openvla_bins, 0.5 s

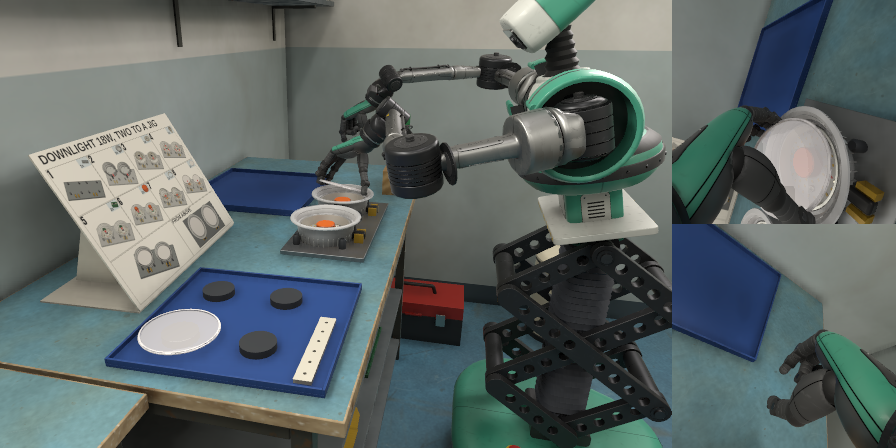R 54 -249 1551, -1 93 37, -91 -16 38, 18, tips 15 23 124, 15 70 126, 6 44 75, -10 40 66, -21 39 59. L 19 -94 1274, -24 96 12, 72 26 -64, 96, tips 16 20 119, 21 -111 121, 4 -110 123, -12 -107 121, -28 -103 103. Base. Camera 1229, 0 -93 -36

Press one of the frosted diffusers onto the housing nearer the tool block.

128 128 128 128 128 128 48 128 128 128 128 128 128 128 128 128 128 128 128 128 128 128 128 130 129 128 128 128 255 128 128 128 128 128 128 128 128 128 128 128 128 128 128 128 128 128 128
